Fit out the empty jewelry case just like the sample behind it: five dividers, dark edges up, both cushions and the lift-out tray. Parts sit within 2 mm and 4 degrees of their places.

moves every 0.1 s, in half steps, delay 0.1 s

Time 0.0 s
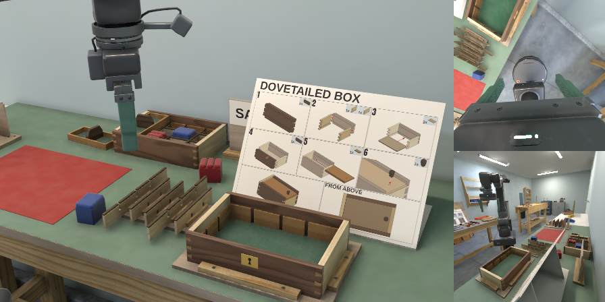C526 R461584439500600500519500402110e370519429

hold
B502505506
B506517520
B511531535
B513538542
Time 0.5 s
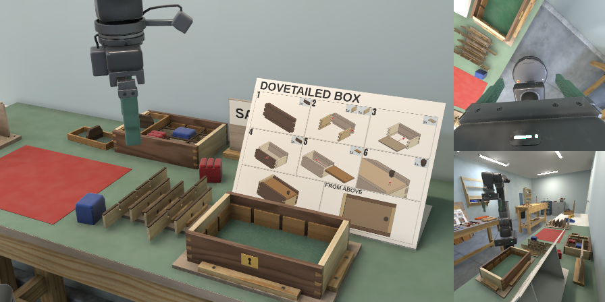C526 R462584451500600500524500403110e371519437

R501500506 B512535539
B508523526
hold
hold
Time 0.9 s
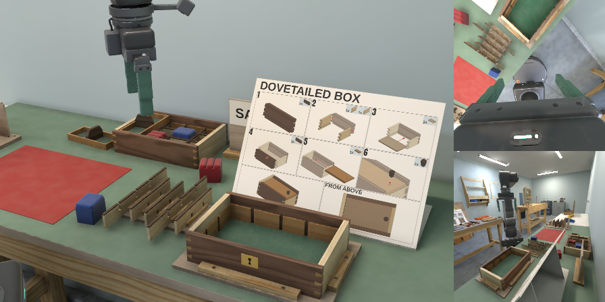C526 R461584472500600499532500405110e371519449

hold
hold
hold
hold
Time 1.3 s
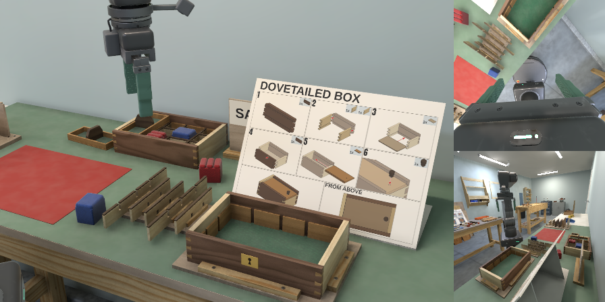C526 R461584471500600500532500405110e371519448

hold
R497504503500498500500
R495512513500496500490
R491532531500488500500
R486552550500482500477
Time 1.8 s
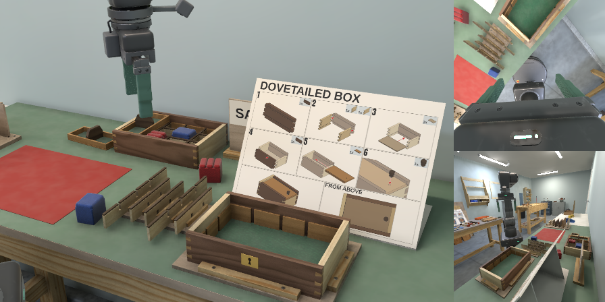C526 R460586473500600500534500406106e372519449

R482570568500476500500
R477582579500472500488
R476588585500470500500
R476588585502470500487
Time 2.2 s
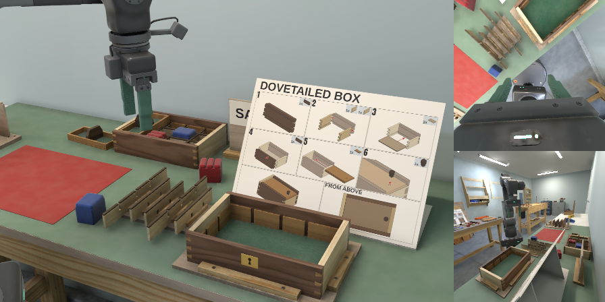C526 R456602488500600499551499414075e376519452

R476586585502468500500
R476586585502468500488
R476588585502470499500
R476588583502470499487
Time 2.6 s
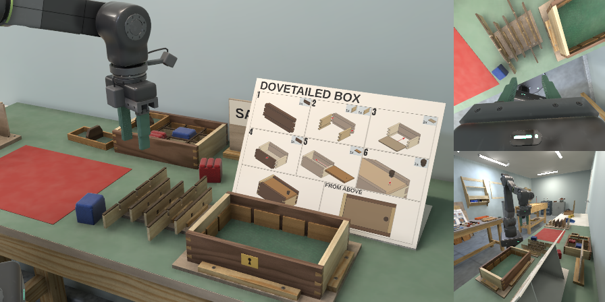C526 R451621506500600499570500428050e384520462

R476586585502468500500
R478586583502470500490
R480584577502472500500
R480578565502476500500
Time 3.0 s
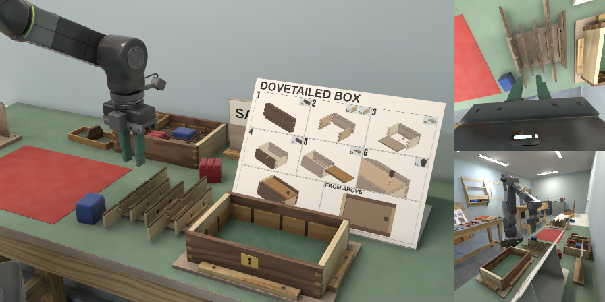C526 R446640524500600499584500446027e393525478

R488564542502484500500
R495548519
R499530506502498499500
R500516500
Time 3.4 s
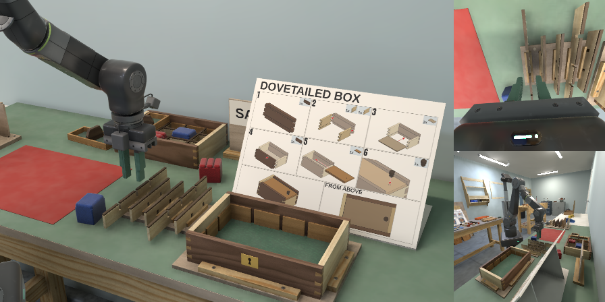C526 R443653532500600500589500454027e397529488

hold
R500500498500500500500
hold
hold
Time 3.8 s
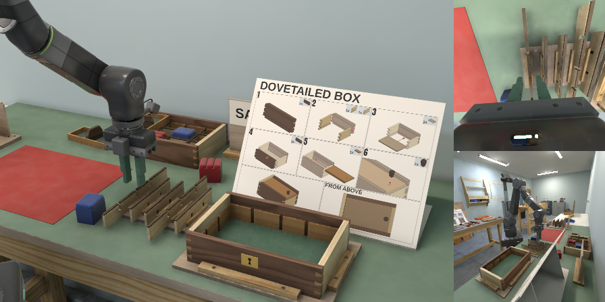C526 R443655533500600500589500455027e397529488

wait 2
R499498496
hold
R499498496
hold
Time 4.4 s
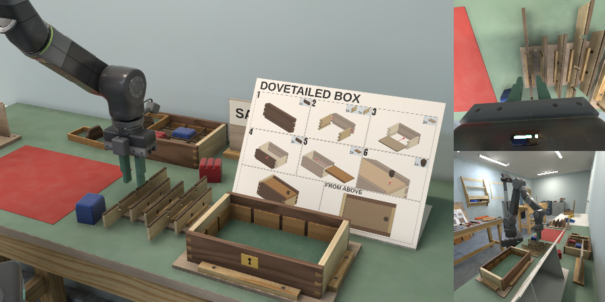C526 R443654532500600500589500455027e397529488

hold
hold
R499508498
R499518498
R499532498
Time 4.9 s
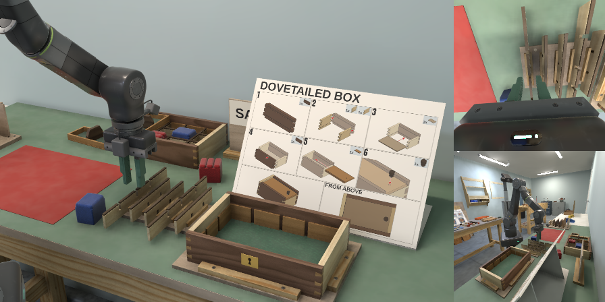C526 R443657532500600500589500455027e397530489

R500542498
R500538498
R500524498
R499510498
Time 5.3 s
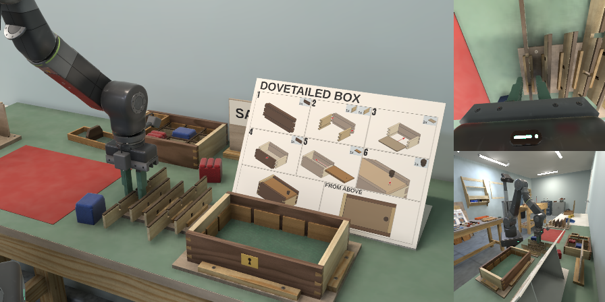C526 R443664532500600500589500455027e401533494

hold
hold
R499498498500500500473
hold
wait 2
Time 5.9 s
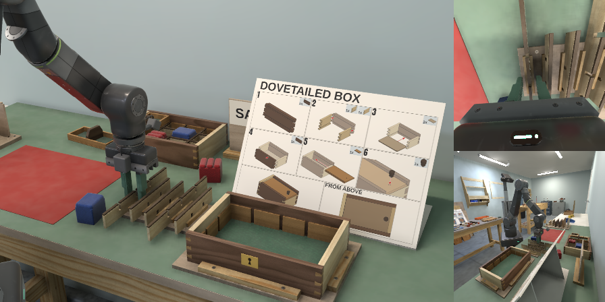C526 R443665532500600500589500455021e401533494

hold
hold
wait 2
R500492498
R500482498
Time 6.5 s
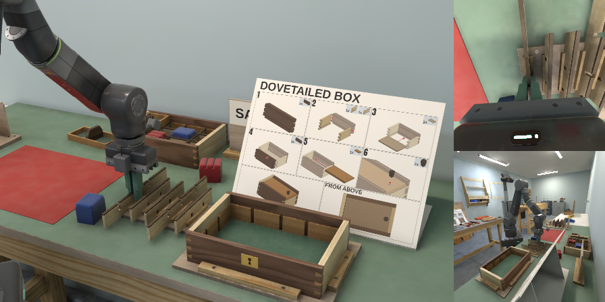C526 R443664532500600500589500455005e400533494

R501458496
R503436495500502500500
R514430485500510500500
R529440472500518500500
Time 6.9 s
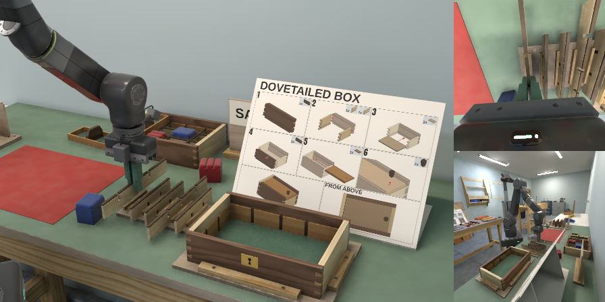C526 R444654531500600500588500453005e397528486

R551460450500530500500
R570474437500540500500
R583484425500548500500
R587488420500552500500
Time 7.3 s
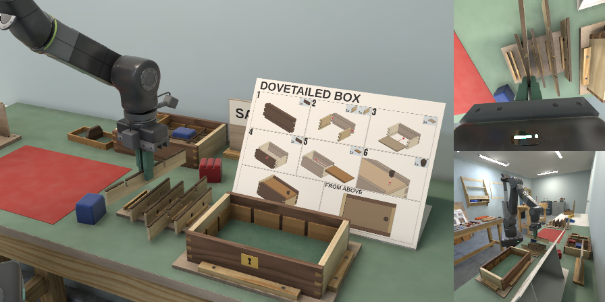C526 R457646520500600500574500433005e401527479

R590488416498554500500
R590488416498552500500
R589488418499552498500
R589488418499554498500
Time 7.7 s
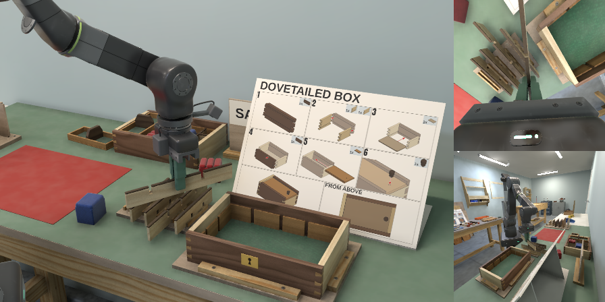C526 R476644503499600500543501410005e410529474

R589488418500554498500
R590490416500552500500
R589488418498552500500
R584490423498550500500
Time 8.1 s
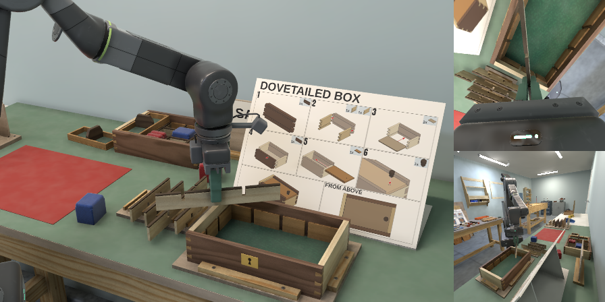C526 R496642485499600500504501400005e422533469

R569496436499542498500
R551504450500532498500
R532514470500518498500
R516524485500508500500
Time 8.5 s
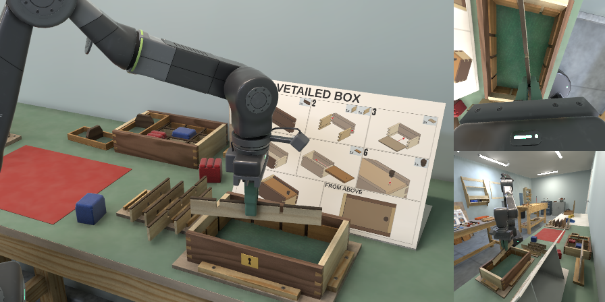C526 R510642473500600500475500403005e430537466

R503522497498504500500
R498514500
hold
hold
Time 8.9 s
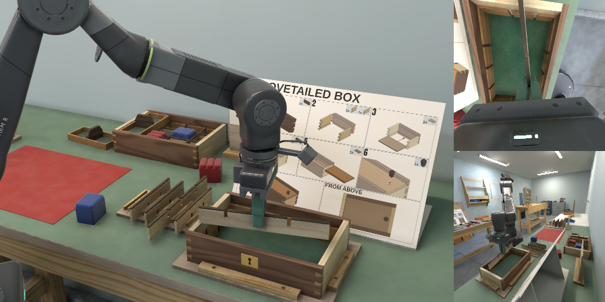C526 R511646472500600500473500404005e432539466

hold
hold
hold
R498498501
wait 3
R498502500
R498504500
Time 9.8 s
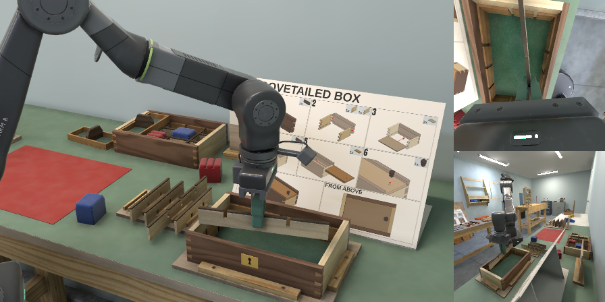C526 R511646472500600500473500404005e432539466

hold
hold
hold
R498504500
R499510498
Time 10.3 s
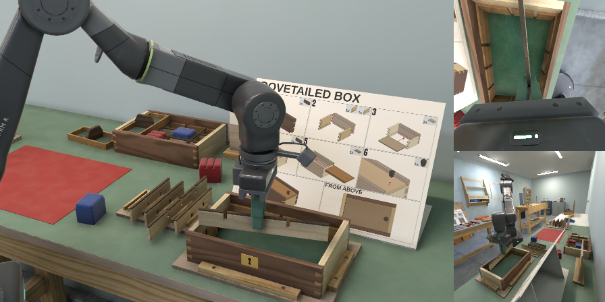C526 R511647472500600500473500404005e433539466

R499514498500508500500
R498514500500516500500
R498514501500522500500
R500512502500522498500
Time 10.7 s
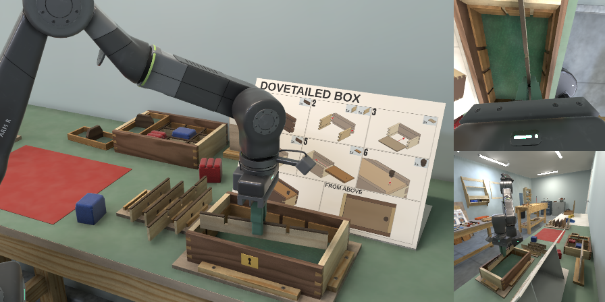C526 R511650472500600500463499407005e434540467

R500510500500516498500
R498508500500510500500
R498508500
R498508500
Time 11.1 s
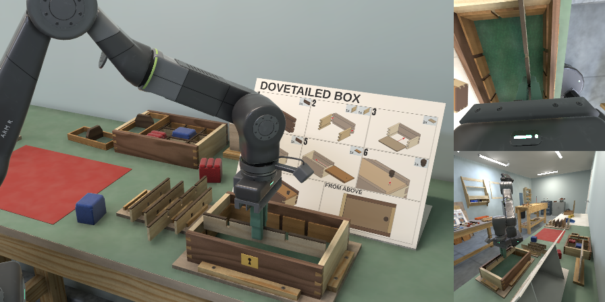C526 R511653472500600500455500411005e435541467

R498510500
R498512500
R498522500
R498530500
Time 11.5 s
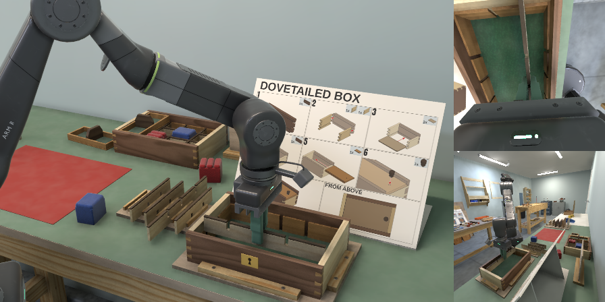C526 R511656472500600500455500411005e437542468

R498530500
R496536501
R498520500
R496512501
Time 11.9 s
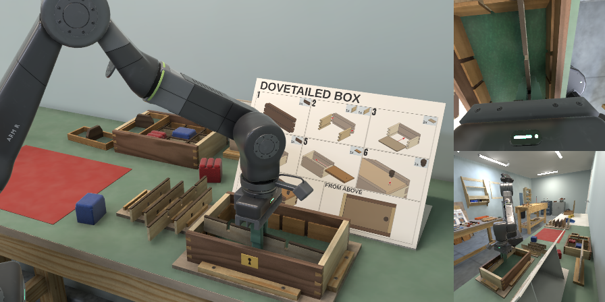C526 R511662472500600500455500411006e440544468

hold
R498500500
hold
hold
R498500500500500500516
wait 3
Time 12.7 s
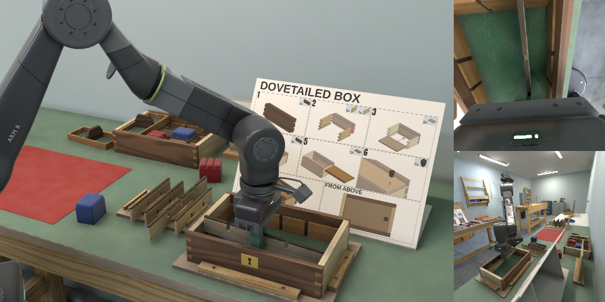C526 R511663472500600500455500411009e440545469

hold
hold
R496498501
R493496503
R481490510
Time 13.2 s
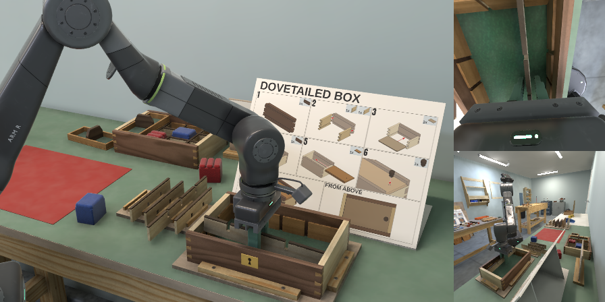C526 R511663472500600500455500411022e440544469

R463482518
R449476525
R440472529
R439472531
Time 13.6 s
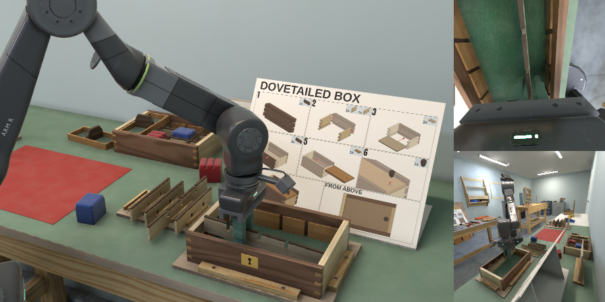C526 R501658477500600500455500411022e431538470

R444474528
R458482521
R475488511
R489494504
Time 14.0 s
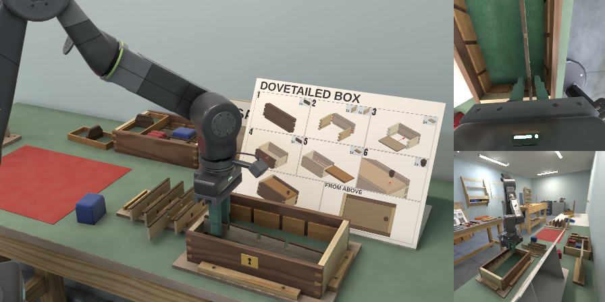C526 R492654482500600500455500411022e423534471

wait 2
R498500500500500500478
hold
R498498500
hold
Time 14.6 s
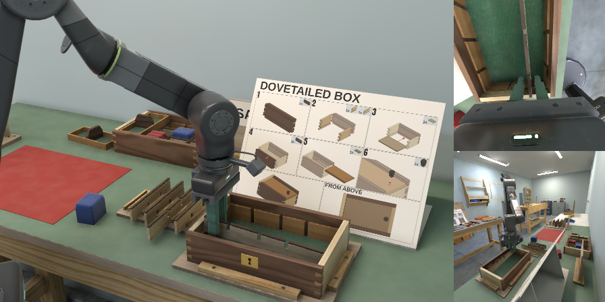C526 R492654482500600500455500411016e423534471

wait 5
R498500500
R498504500
R498506500
R498512501
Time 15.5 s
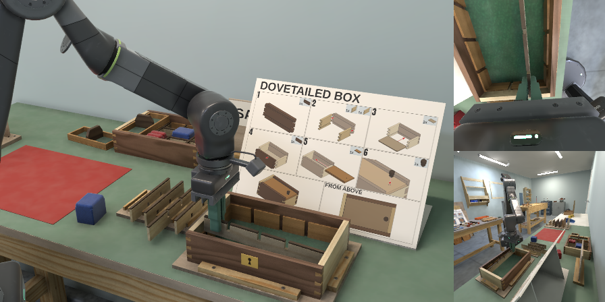C526 R492654482500600499455500411005e423534471

R498516501
R498518500
R498516500
R498516500
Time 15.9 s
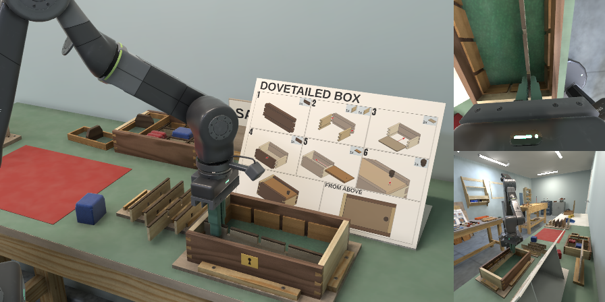C526 R492657482501600499455500411005e425535472

R498516500
R498516500
R498516500
R498512500
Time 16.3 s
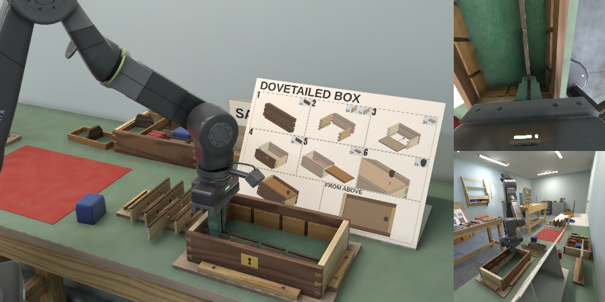C526 R492661482501600499455500411005e427536473

R498508500
hold
hold
hold
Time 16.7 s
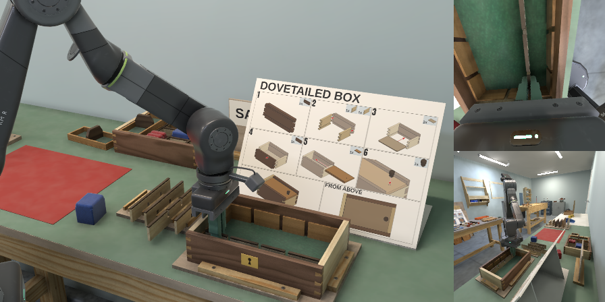C526 R492662482501600499455500411005e427537473

R498500500501500502521
hold
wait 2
R498500500
hold
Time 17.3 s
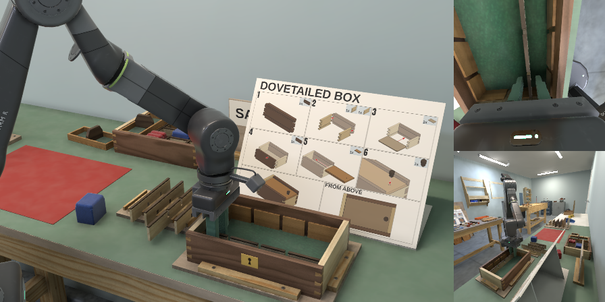C526 R492662482500600499455500411026e428537473

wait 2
R498492500
R498482500
R498460500
R496438501502498500500
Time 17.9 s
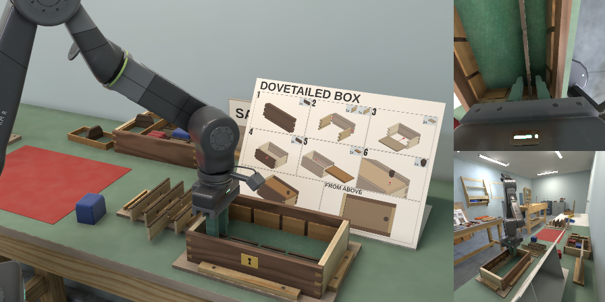C526 R492660482500600500455500411026e425535472

R491428510502488500500
R487432520500476500500
R479454536498458500500
R471478553500442500500
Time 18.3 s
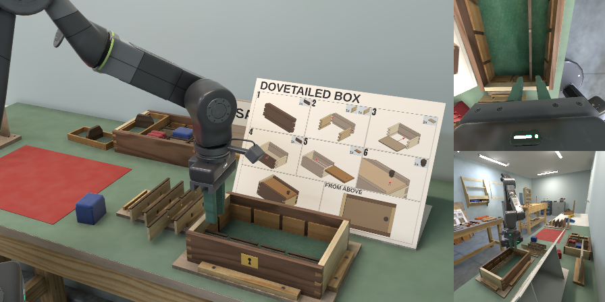C526 R490646485500600500467500406026e417531470

R464496567500426500500
R458504574500414500500
R455508578500410500500
R455508578500410500500
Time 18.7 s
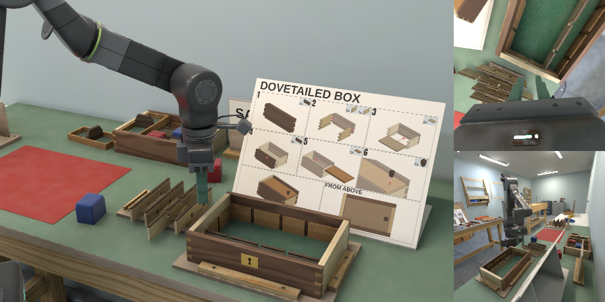C526 R482645500500600500524500403026e412530476

R457508576500410500500
R461510571501416502500
R466514558501430502500
R473518543502448500500
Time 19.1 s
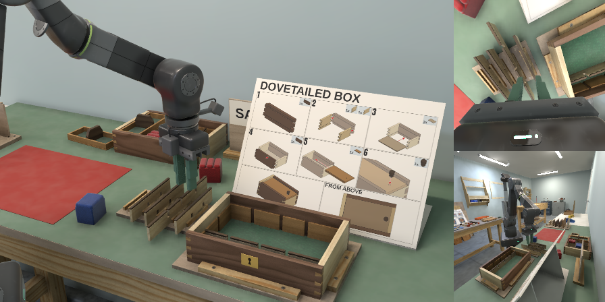C526 R473648516500600500577500437026e409531483

R483524527500468500500
R491528512500486500500
R497522503
R499512498502498499500
